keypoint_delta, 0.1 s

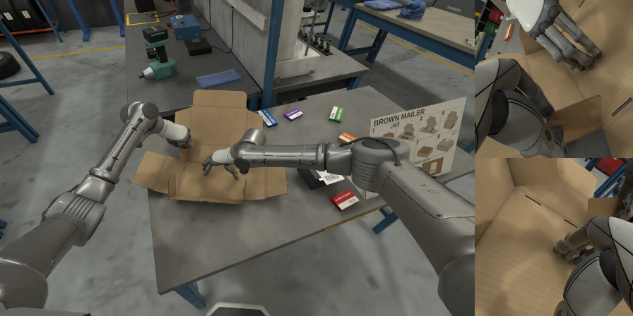R -66 682 495, -3 100 2, -97 -4 25, 104, tips 8 -13 132, 25 113 135, 7 113 135, -12 113 131. L -216 623 596, 3 94 35, -100 0 8, 0, tips 18 -41 122, 20 -55 122, 7 -49 68, -11 -47 60. Base. Head 3 49. Camera 698, 0 76 65, 100 0 0

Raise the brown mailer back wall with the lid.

R502513500493498500511502495t501507502i500500500m500493503r500500500 L498501476500502497500502497t502478490i504519487m500500500r500501500 B500500500
